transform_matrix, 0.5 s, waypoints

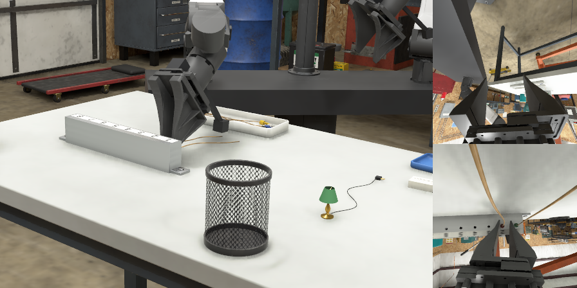R 696 -414 28, 64 -52 -56, 69 71 13, 21. L 270 68 109, 4 -62 -78, 97 21 -13, 75. Camera 1857 -494 389, -95 13 -30, 13 99 3
right matrix: -0.329 0.693 0.641 0.696 0.473 0.709 -0.523 -0.414 -0.817 0.131 -0.561 0.028; gripper: 0.021
left matrix: -0.244 0.969 0.036 0.270 0.752 0.212 -0.624 0.068 -0.612 -0.125 -0.781 0.109; gripper: 0.075

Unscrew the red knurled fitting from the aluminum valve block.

right matrix: -0.133 0.616 0.776 0.694 0.671 0.633 -0.387 -0.416 -0.730 0.469 -0.498 0.032; gripper: 0.020
left matrix: -0.244 0.969 0.036 0.269 0.753 0.213 -0.623 0.068 -0.612 -0.125 -0.781 0.110
